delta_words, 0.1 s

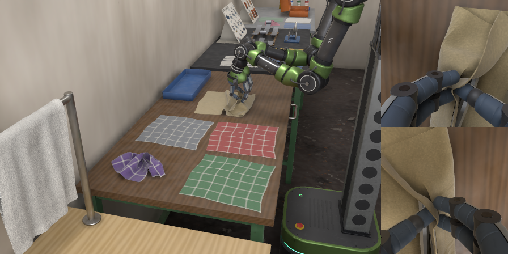R 270 688 1760, 32 94 -10, 90 -33 -27, 0, tips 0 -17 144, 12 -4 145, -12 -4 145. L 241 688 1664, 32 94 -10, -90 34 27, 0, tips 0 18 142, 12 8 143, -12 6 143. Base. Camera 1585, -1 45 89, 100 3 0

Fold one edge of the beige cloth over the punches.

R right 10 up 24 near 3 tipaway 3 tipleft 10t500512495i500491495m500491495 L right 10 up 24 near 4 tipaway 3 tipleft 10t500480491i500513491m500515490 B500500500
